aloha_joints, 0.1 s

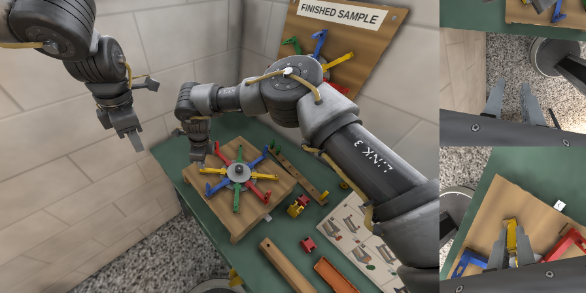R joints 98 -15 -117 65 -66 18 -89, 536 66 134, 1 0 -100, 99 -14 1, 11. L joints 129 31 -113 120 -71 28 118, 447 212 337, 0 0 -100, -86 -51 0, 24. Torso joints 823. Base. Head 0 47. Camera 126 -1 669, 68 0 -73, 0 -100 0
[2.258, 0.532, -1.981, 2.095, -1.243, 0.486, 2.061, 0.21, 1.706, -0.265, -2.039, 1.137, -1.156, 0.320, -1.558, 0.10, 0.823, 0.000, 0.000, 0.000, -0.001, 0.822]

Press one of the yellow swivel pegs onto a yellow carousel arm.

[2.256, 0.531, -1.985, 2.079, -1.245, 0.489, 2.046, 0.21, 1.681, -0.278, -2.060, 1.107, -1.146, 0.323, -1.573, 0.00, 0.822, 0.000, 0.000, 0.000, -0.001, 0.822]
